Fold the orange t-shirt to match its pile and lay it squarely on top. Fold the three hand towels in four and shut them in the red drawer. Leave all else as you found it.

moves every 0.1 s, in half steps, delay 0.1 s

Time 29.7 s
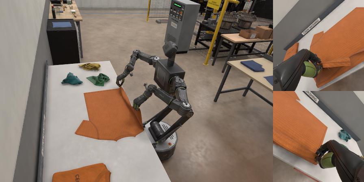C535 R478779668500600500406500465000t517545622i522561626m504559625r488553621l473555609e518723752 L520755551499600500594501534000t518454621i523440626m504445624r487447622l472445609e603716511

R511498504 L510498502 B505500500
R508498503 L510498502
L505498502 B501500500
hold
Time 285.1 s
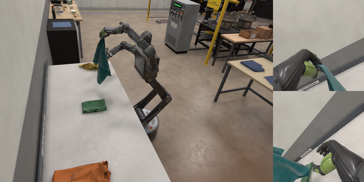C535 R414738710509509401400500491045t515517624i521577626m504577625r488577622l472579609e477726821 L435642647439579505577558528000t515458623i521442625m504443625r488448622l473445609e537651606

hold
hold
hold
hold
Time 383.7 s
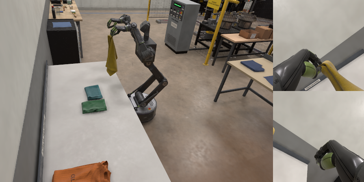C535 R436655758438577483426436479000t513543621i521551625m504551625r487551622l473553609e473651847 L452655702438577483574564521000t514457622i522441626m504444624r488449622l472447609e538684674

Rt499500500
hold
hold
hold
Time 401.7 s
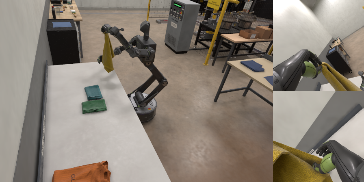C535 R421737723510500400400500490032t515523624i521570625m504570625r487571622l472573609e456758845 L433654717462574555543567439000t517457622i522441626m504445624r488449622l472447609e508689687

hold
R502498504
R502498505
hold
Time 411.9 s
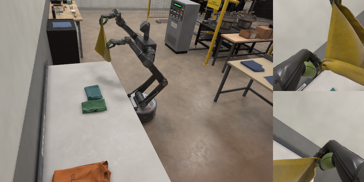C535 R416647757453584474422447468000t515537624i524547625m502547626r487547622l473549610e462662845 L441690704442581498581558503000t515457622i522441626m504444624r488449622l472447609e543704668

R503476492505512511500 L500508509499492498500e496492502
R502486499503506507500
hold
L502498504
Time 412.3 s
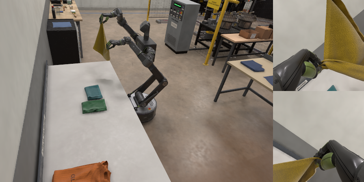C535 R416643756446582481423442472000t515537624i524547625m502547626r487547622l473549610e466658838 L441692705443582495582557507000t515457622i522441626m504444624r488449622l472447609e542703668

hold
hold
hold
hold
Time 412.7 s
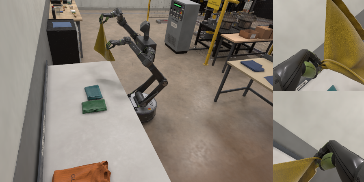C535 R416643756445582481423442472000t515537624i524547625m502547626r487547622l473549610e466658838 L441692705443582495582557507000t515457622i522441626m504444624r488449622l472447609e542703668

L504500500500498500500t503486494i498513495l500499500
L508502499t502495498i499507497m501500500r500496500l500496500
L509502496500498500500t501506501i499501499m500496501r500492500l500494500
L509502496500496500500t500512502i500496500m500493501r500493499l500493500
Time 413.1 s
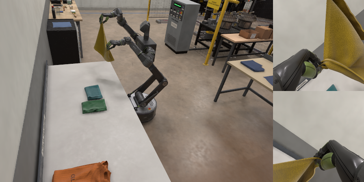C535 R416643756446582481423442472000t515537624i524547625m502547626r487547622l473549610e466658838 L442693704443582495582557507000t515458622i522441626m504444624r488447622l472444609e543703668

L509502496t500514502i499494500m500491501r500490500l500491500
L509502496500498500500i500493500r500492500
L509502496500498500500t500507501i500494500m500494500r500491500l500492500
L507502497500496500500t500505500i500495500m500496500r500494500l500493500
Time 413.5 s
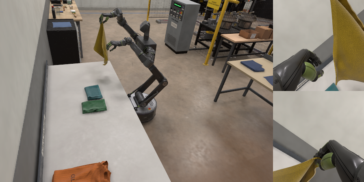C535 R416643756446582481423442472000t515537624i524547625m502547626r487547622l473549610e466658838 L443694702443582494581557509022t515472624i521435625m504435625r488435621l472435609e545704668

L507502497t500505500i500495500m500495500r500494500l500492500
L509504496500498500500t500504500i500496500m500496500
L516508491505500498500t500503500i500497500m500497500r500497500
L522512486513504494500t500503500i500497500m500497500r500497500l500497500
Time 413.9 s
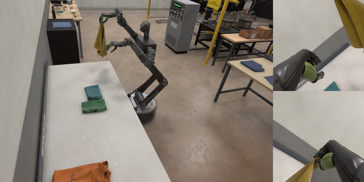C535 R416643756446582481423442472000t515537624i524547625m502547626r487547622l473549610e466658838 L445695701443582493581557511033t515477624i521429625m504429625r488429621l472426609e546705667

L530520478522508490500r500498500l500498500
L535528471527510488500t500503500i500498500m500497500r500498500l500497500
L535534471529510487500
L532534477530508489500t500502500i500498500m500498500r500498500l500498500
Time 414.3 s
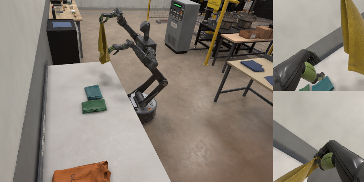C535 R416643756446582480423442472000t515537624i524547625m502547626r487547622l473549610e466658838 L452701696450586510586549515039t515480624i521426625m504426625r488426621l472423609e556708666

L528534483532508488500
L524534490533506490500t501502500i500498500m500499500r500498500
L523538492533502494500r500499500
L521540493533498496500m500499500r500499500l500499500
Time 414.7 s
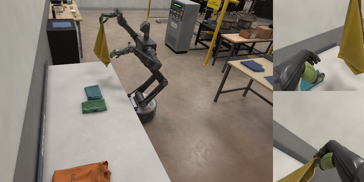C535 R416643756446582481423442472000t515537624i524547625m502547626r487547622l473549610e466658838 L458709693457584533590538521042t515482624i521424625m504424625r488424621l472422609e566711667

L522540495533498496500
L521542497535498495500t500501500i500499500r500499500l500499500
L517542499536496497500
L515542500534496498500m500499500r500499500l500499500
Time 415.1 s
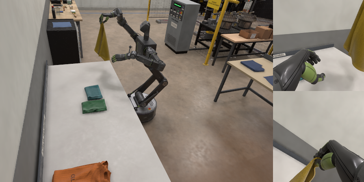C535 R416643756446582481423442472000t515537624i524547625m502547626r487547622l473549610e466658838 L462718693458573553590529532044t515483624i521424625m504424626r488423621l472421610e576713669

L516540502533496496500
L514538502533496496500
L511536506531492502500
L510536507527486508500
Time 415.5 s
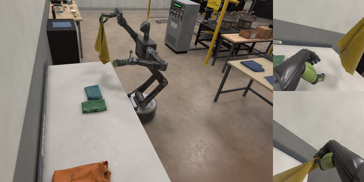C535 R416643756446582481423442472000t515537624i524547625m502547626r487547622l473549610e466658838 L465726693456558568589519541045t515483624i521423625m504423626r487422621l472421610e582713671

L508534509526482510500
L506532515525480511500
L505532515525478511500
L503530516524478509500
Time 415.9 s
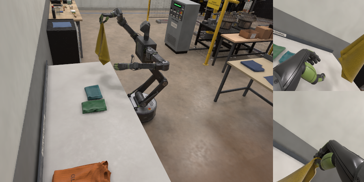C535 R416643756446582481423442472000t515537624i524547625m502547626r487547622l473549610e466658838 L465734695443541571581517556045t515483624i521423625m504423626r487422621l472421610e587713673

L501528517522480510500
L499524518519482509500
L497526523522480510500e497544503
L494530527524480509500
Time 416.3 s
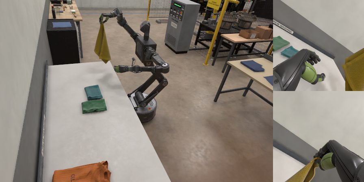C535 R416643756446582481423442472000t515537624i524547625m502547626r487547622l473549610e466659838 L465738697431527568572513568045t515483624i521423625m504423626r487422621l472421610e589720674

L492528527525480511500e470500487
L491526528525478511500e443468475
L492522527522482510500e427456473
L493516523517486508500e428464479
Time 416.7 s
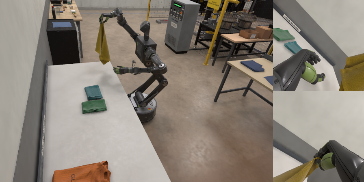C535 R416643756446582481423442472000t515537624i524547625m502547626r487547622l473549610e466658838 L462745703419507558558504581045t515483624i521423625m504423626r487422621l472421610e582720671

L494508516511490504500
L500504509505496502500
hold
hold
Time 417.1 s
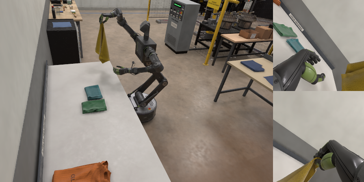C535 R416643756446582481423442472000t515537624i524547625m502547626r487547622l473549610e466658838 L461747705416500553553500584045t515483624i521423625m504423626r487422621l472421610e571715668

L501496502
hold
R502498504499500498500
R502498504
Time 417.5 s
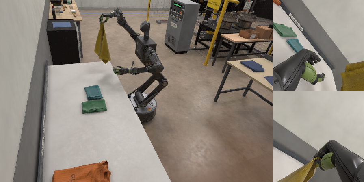C535 R416643756446582481423442472000t515537624i524547625m502547626r487547622l473549610e466658838 L461746705416500554554500584045t515483624i521423625m504423626r487422621l472421610e571715668

hold
hold
hold
hold
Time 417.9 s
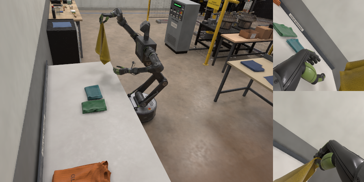C535 R416643756446582480423443472000t515537624i524547625m502547626r487547622l473549610e466658838 L461746705416500554554500584045t515483624i521423625m504423626r487422621l472421610e571715668

hold
hold
hold
hold
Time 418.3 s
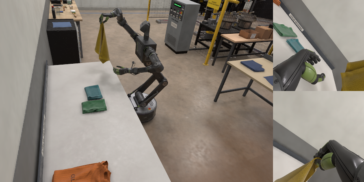C535 R416643756446582480423443472000t515537624i524547625m502547626r487547622l473549610e466658838 L461746705416500554554500584045t515483624i521423625m504423626r487422621l472421610e571715668

hold
hold
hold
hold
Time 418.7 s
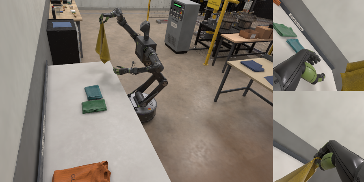C535 R416643756446582480423443472000t515537624i524547625m502547626r487547622l473549610e466658838 L461746705416500554554500584045t515483624i521423625m504423626r487422621l472421610e571715668

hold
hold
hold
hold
